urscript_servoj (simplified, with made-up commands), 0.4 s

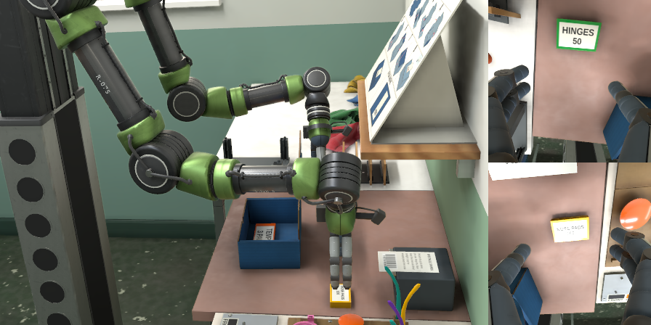R joints 9 19 75 40 -100 85, 580 -227 80, 0 0 -100, 2 -100 0, 100, tips 0 -59 145, 12 58 147, -12 58 147. L joints 10 8 91 41 -99 93, 519 225 82, 0 -1 -100, 11 -99 1, 99, tips 0 59 146, 12 -57 146, -12 -58 146. Torso joints 714. Base. Camera 599 -1331 776, -17 91 -39, 99 15 -7
right: servoj([0.1544, 0.3378, 1.3147, 0.6988, -1.7429, 1.4864])
right: rq_move(53)
right: set_thumb([0.000, -0.059, 0.145])
right: set_index([0.012, 0.058, 0.147])
right: set_middle([-0.012, 0.058, 0.147])
left: servoj([0.1778, 0.1449, 1.5802, 0.7200, -1.7289, 1.6234])
left: rq_move(54)
left: set_thumb([0.000, 0.059, 0.146])
left: set_index([0.012, -0.057, 0.146])
left: set_middle([-0.012, -0.058, 0.146])
set_torso([0.714])
set_base([0.000, 0.000, 0.0000])

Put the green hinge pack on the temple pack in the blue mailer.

right: servoj([0.1549, 0.3350, 1.3204, 0.6996, -1.7450, 1.4876])
right: set_thumb([0.000, -0.059, 0.146])
right: set_middle([-0.012, 0.059, 0.147])
left: servoj([0.1475, 0.2815, 1.3973, 0.6999, -1.6725, 1.6214])
left: set_thumb([0.000, 0.059, 0.145])
left: set_index([0.012, -0.058, 0.146])
set_base([0.000, 0.000, 0.0002])
